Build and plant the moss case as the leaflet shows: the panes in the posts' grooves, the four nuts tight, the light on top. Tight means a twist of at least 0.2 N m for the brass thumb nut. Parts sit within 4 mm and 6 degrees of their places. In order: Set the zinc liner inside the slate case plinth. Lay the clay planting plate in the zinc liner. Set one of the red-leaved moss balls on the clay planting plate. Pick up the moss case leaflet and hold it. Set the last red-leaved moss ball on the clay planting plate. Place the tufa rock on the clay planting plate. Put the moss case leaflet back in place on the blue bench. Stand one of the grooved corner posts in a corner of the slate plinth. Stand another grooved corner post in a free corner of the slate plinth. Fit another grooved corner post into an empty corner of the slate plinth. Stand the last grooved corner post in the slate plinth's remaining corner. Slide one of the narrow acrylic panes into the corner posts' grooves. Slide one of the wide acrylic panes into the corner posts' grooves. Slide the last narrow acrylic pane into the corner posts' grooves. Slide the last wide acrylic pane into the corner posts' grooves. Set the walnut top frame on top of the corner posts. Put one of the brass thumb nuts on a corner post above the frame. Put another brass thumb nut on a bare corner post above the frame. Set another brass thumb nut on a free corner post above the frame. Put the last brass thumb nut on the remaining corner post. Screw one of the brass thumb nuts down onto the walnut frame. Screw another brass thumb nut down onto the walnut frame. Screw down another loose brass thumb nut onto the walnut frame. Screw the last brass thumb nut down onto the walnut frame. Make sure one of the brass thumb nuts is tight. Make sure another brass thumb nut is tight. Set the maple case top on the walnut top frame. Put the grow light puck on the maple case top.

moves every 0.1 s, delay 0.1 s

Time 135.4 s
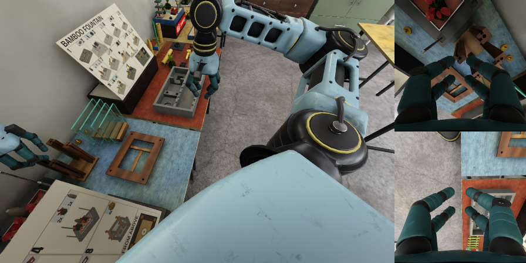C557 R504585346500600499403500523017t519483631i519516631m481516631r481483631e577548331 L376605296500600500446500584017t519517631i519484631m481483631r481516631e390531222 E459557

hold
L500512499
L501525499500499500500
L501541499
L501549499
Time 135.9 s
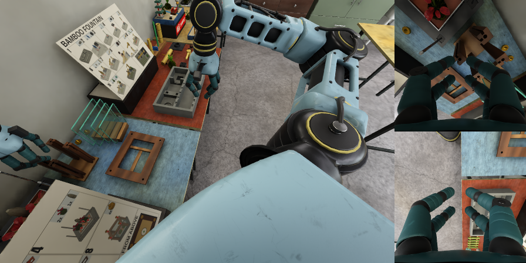C557 R504585346500600499403500523017t519483631i519516631m481516631r481483631e577548332 L376608296500600500446500584017t519517631i519484631m481483631r481516631e390533223 E459557

L501547498
L500540498501500500500
L501532498
L501526499
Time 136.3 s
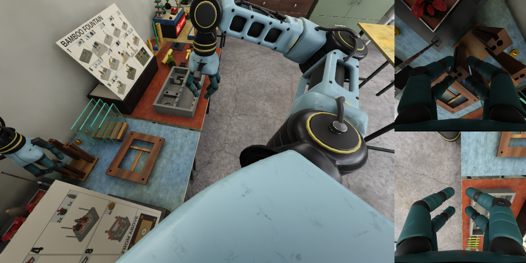C557 R504585346500600499403500523017t519483631i519516631m481516631r481483631e577548331 L376623295500600499445501584017t519517631i519484631m481483631r481516631e390540225 E459557

L501517499
hold
hold
hold
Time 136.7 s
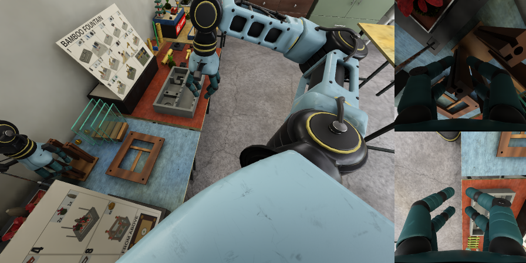C557 R504585346500600499403500523017t519483631i519516631m481516631r481483631e577548331 L376630296500600500445500584017t519517631i519484631m481483631r481516631e390543226 E459557

hold
Lt500496500i500505500m500505500r500495500
hold
Lt500495500m500505500r500495500
Lt500495500i500505500m500505500r500495500
